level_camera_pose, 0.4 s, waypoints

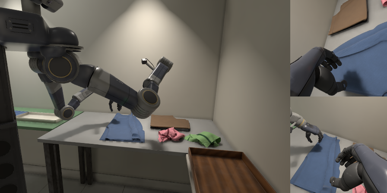R -10 182 954, -50 87 3, 6 0 100, 39, tips 15 20 125, 21 74 125, 4 74 125, -13 75 122, -28 76 109. L -219 356 1187, -2 100 3, -90 -1 -44, 40, tips 14 -19 124, 21 -74 125, 4 -74 125, -13 -75 122, -27 -77 110. Base. Camera 1259, 0 21 98, 100 -2 0
R498546489450587503506500600039t500500500i500500500m500500500r500500500l500500500 L445589547498600503410499456040t500500500i500500500m500500500r500500500l500500500 B500500500

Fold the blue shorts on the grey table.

R498546489450587503506500600040t500499500m500499500r500499500l500499500 L446589540500600500409500458040i500501500m500501500r500501500
